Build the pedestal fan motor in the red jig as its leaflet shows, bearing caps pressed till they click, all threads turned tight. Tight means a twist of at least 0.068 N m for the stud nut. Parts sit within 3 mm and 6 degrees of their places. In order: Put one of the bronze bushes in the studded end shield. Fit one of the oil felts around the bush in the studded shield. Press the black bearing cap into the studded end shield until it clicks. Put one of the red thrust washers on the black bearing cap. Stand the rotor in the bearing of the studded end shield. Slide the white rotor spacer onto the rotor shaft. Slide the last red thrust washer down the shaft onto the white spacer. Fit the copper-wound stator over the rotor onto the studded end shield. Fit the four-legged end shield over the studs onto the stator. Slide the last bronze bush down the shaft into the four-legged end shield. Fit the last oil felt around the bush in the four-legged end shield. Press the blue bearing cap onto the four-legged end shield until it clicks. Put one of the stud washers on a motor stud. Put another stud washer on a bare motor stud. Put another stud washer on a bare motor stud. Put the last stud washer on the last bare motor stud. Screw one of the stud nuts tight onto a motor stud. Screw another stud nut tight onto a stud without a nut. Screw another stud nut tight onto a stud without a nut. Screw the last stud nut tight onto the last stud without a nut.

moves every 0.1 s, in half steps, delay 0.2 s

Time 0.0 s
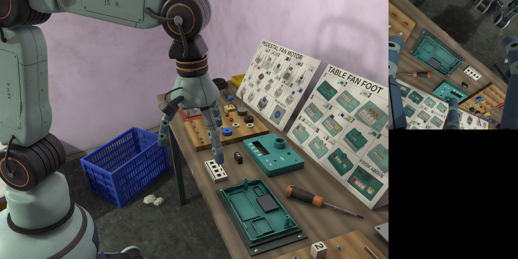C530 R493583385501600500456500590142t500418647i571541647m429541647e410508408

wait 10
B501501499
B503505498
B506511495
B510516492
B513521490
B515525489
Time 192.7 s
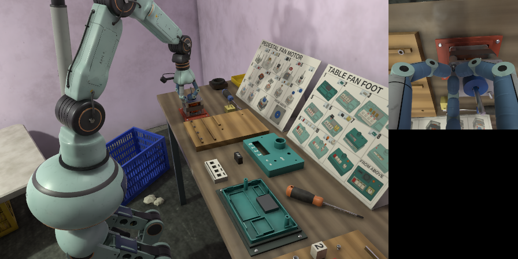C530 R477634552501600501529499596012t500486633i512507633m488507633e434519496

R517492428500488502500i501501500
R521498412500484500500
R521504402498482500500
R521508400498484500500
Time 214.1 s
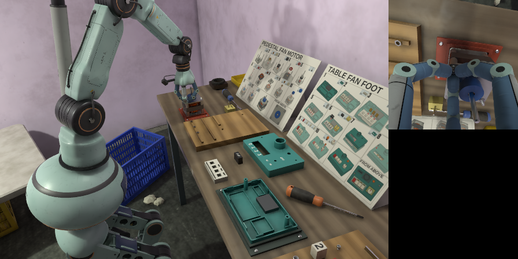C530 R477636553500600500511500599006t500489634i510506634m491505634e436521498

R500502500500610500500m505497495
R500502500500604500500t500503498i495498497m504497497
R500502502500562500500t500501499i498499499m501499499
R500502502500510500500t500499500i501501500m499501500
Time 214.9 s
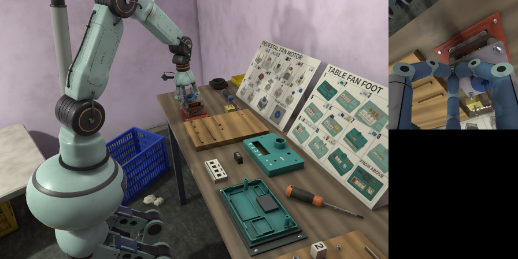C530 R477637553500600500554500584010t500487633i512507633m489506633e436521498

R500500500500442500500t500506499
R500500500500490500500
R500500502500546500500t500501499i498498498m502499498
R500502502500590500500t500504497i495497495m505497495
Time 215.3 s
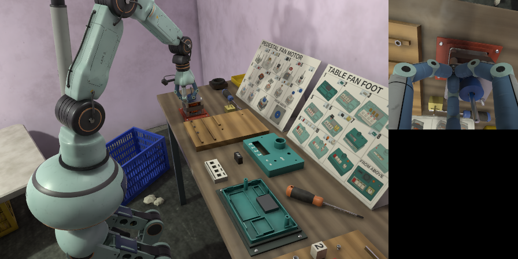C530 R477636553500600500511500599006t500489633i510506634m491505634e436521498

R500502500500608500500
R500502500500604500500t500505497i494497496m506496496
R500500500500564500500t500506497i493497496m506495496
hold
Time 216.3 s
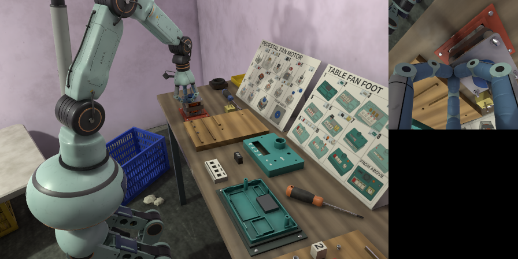C530 R477636553500600500581500559004t500490633i509505633m492506633e436521498

R500502500500450500500t500497500i503502500m497502500
R500502500500412500500t500497500
R500500500500394500500t500497500
R500500500500398500500t500506500i495497500m504497500
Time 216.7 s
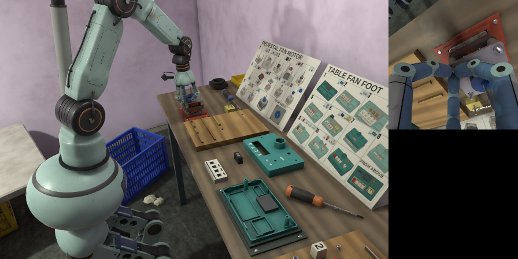C530 R477637553500600500554500584009t500487633i511506633m490507633e436521498

R500500500500440500500t500506500i495497500
R500500500500490500500
R502500502500546500500t500502498i497498497m503498497
R502502502500590500500t500504496i495497495m505496495
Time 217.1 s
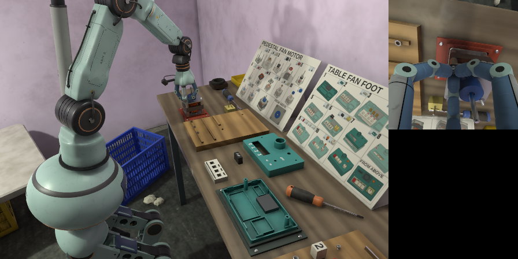C530 R477636552500600500509499600005t500490634i509505634m491506634e436521498

R500502502500608500500m505497495
R500502500500604500500t500504497i496498497m504498497
R500502500500562500500t500501500i499499500m502500500
R500502500500510500500t500499501i502500501m499501501
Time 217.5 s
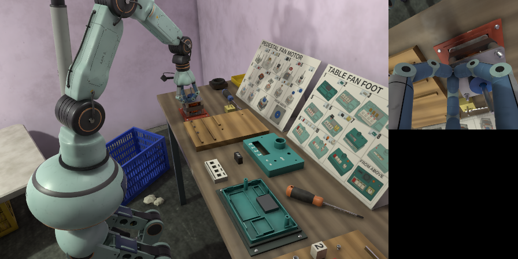C530 R477636553500600500568500574005t500490633i509505633m491505633e436521498

R500502500500454500500t500496501i504501501m497502501
R500502500500410500500i504502500m497503500
R500500500500392502500i503502500
R500500500500398502500t500507499i494498499m506497499
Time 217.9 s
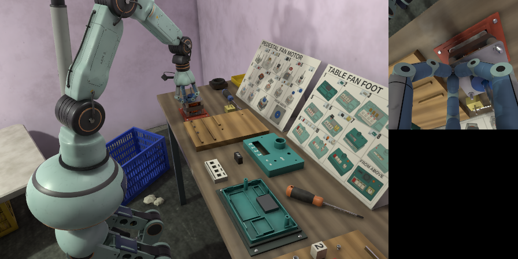C530 R477637553500600500554499584010t500487634i512506633m489506634e436521498

R500500500500440500500t500507498i495498499m505497499
R500500500500490500500t500507498i495497499m505497499
R500500502500546500500t500503498i497498498m502498498
R500502502500590500500t500505496i495497495m505496495
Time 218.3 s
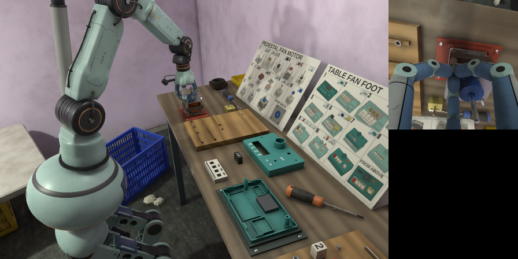C530 R477636552500600500511500599005t500490634i510506634m491506634e436521498

R500502502500608500500
R500502500498602500500t500504497i496498497m504498497
R502502500500562500500t500501500i499499500m502500500
R502500502500510500500t500499501i502500501m499501501
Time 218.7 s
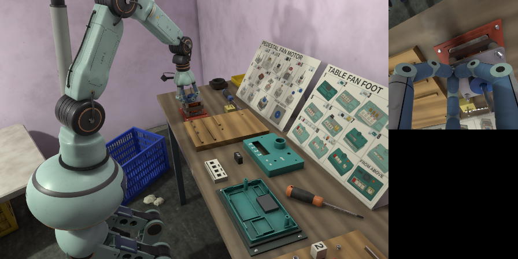C530 R477636553500600501568500574005t500490633i509506633m491505633e436521498

R500502502500454500500t500496501i504501501m497502501
R500502500500410500500t500496500m496503500
R500502500500392500500m497502500
R500500500500400500500t500507498i494497499m506497499
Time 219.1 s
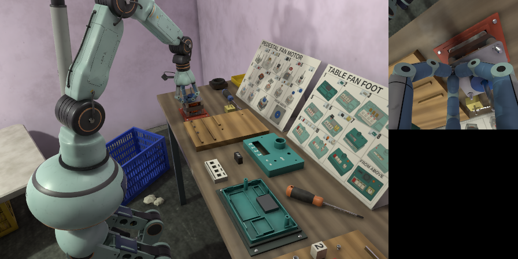C530 R477637553500600500553500585010t500487634i512506633m489506634e436521498

R500500500500440500500t500507499i494497499m505497499
R500500500500490500500t500506499m505497499
R500500500500546500500t500502498i497498498m502498498
R500502500500590500500t500505496i494496495m506496495
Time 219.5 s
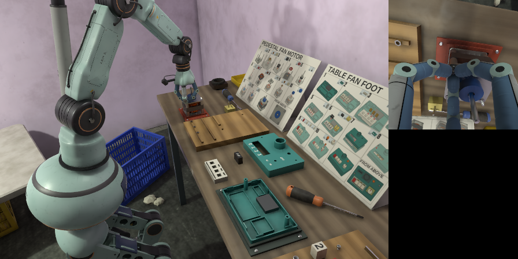C530 R477636553500600500511500599005t500489634i509506634m491506634e436521498

R500502500500610500500
R500502500500604500500t500504498i495498497m504497497
R500502500500562500500t500501499i498499499m502499499
R500502500500510500500t500499500i501501500m499501500
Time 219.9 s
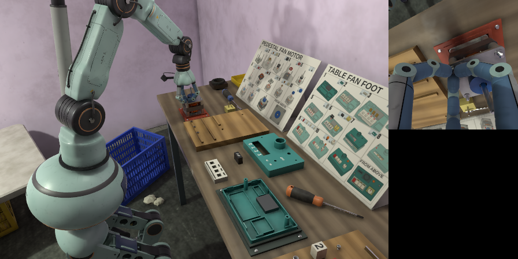C530 R477636553500600500574500567005t500489634i509505634m491505633e436521498

R500502500500452500500t500496500i503502500m497502500
R500502500500410500500i504502500
R500500500500394500500m497502500
R500500502500398500500t500507499i495497499m505497499
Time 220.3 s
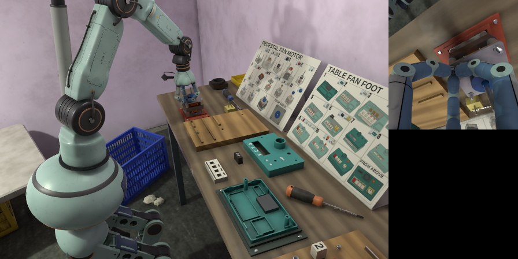C530 R477637553500600500562500578009t500487634i511506634m490506633e436521498

R500500502500440500500t500507499m505497499
R500500500500490500500t500506499m505497499
R502500500500546500500t500502498i499499499m501499499
R502502500500590500500t500505496i495497495m505496495
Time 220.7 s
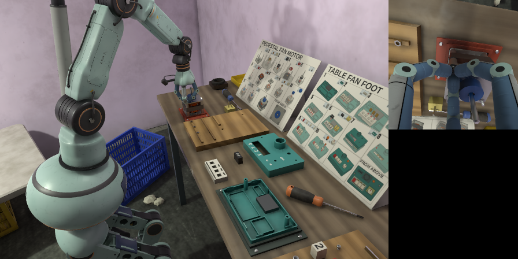C530 R477636553500600500510500600006t500489634i509505634m491506634e436521498

R500502500500610500500i494497495
R500502502500602500500t500503498i495498497m503498498
R500502502500560500500t500501500i499500500m501499500
R500502502500510500500t500498501i501501501m499501501
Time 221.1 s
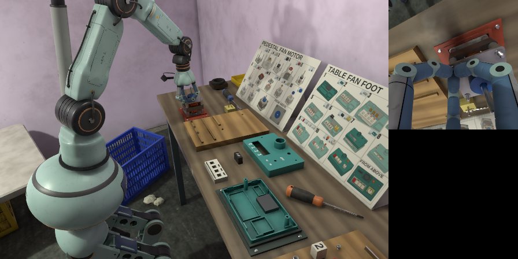C530 R477637553500600500574500567004t500490633i509504633m492505633e436521498

R500502500500454500500t500496500i503502500m497502500
R500502500500410500500i504502500
R500500500500392500500t500497500m497502500
R500500500500398500500t500506500i495498500m504497500
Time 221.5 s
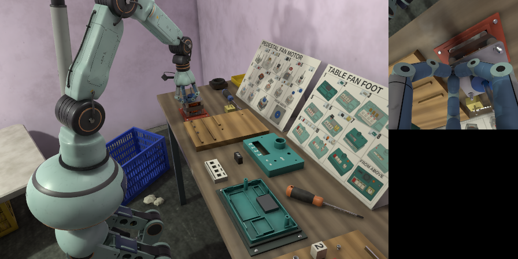C530 R477637553500600500562500578008t500487633i511505633m490506633e436521498

R500500500500440500500i495498500m504497500
R500500500500490500500t500506499i495498499
R500500502500546500500t500502498i497499498m502498498
R500502502500590500500t500504496i494497495m505497495
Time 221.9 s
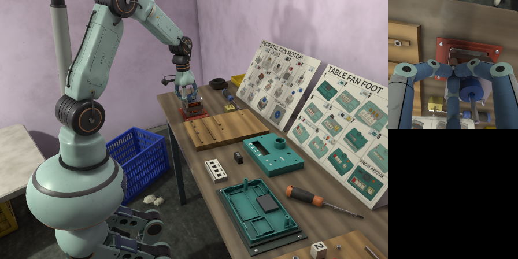C530 R477636552500600500511500599005t500490634i510505634m491506634e436521498

R502502502500608500500
R502502500500602500500t500503497i496498497m504498497
R502500500500560500500t500501500i499499500m502500500
R500500500500512500500t500499501i501500501m499501501
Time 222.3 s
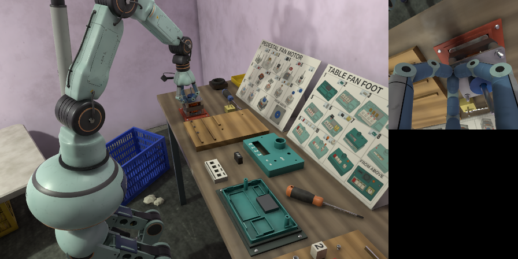C530 R477637553500600500574500568005t500490633i509505633m491505633e436521498

R500500500500454500500t500497501i503502501m497502501
R500502500500410500500t500496500i504502500
R500502500500394500500
R500500500500398500500t500507499i495497499m506497499
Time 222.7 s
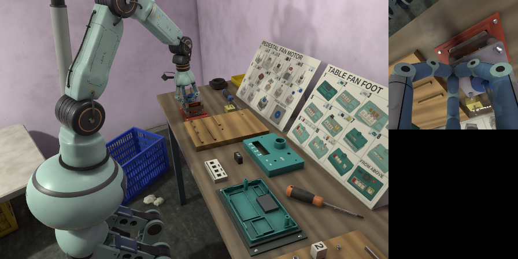C530 R477637553500600500554500584010t500487634i511506633m489506634e436521498

R500500500500440500500t500506499i495497499m506497499
R500500500500490500500t500506499
R500500502500546500500t500502498i497499498m503498497
R500502502500590500500t500504496i494497495m506496495
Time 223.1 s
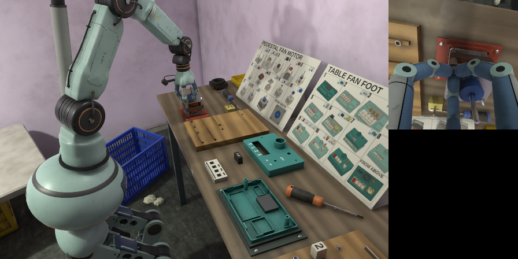C530 R477636553500600500511500599005t500490634i510505634m491505634e436521498

R500502500500608500500m505497495
R500502500500602500500t500505496m506497495
R500502500500564500500t500506496m507497495
R500500500500522500500i494496495m508496495
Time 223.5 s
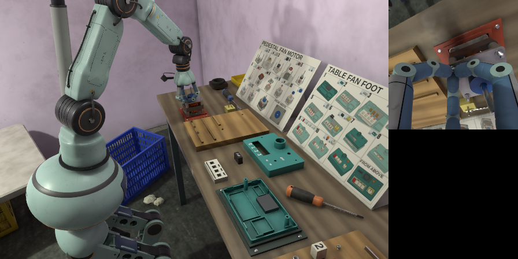C530 R477637553500600500568500573005t500489633i509505633m491505633e436521498

Ri493495495m509496494
Rt500507496i492495494
Rt500507495m509495493
R500500502500498500500t500503498i496497497m505498497
